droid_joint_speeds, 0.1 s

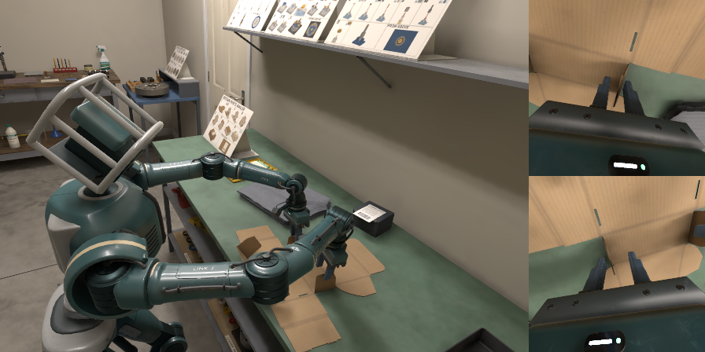R joints 95 23 -98 58 105 -82 33, 604 -149 76, 1 17 -99, -1 99 17, 40. L joints 92 7 -96 49 -80 81 -138, 601 37 53, 2 -13 -99, -1 99 -13, 24. Torso joints 351. Base. Camera 137 -808 781, 33 83 -45, 94 -35 4

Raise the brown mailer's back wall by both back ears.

[0.25, -0.12, -0.08, -0.04, -0.07, -0.49, 0.08, 0.64, -0.02, -0.11, -0.07, -0.17, -0.07, 0.08, -0.08, 0.85, 0.000, 0.000, 0.000, 0.00]
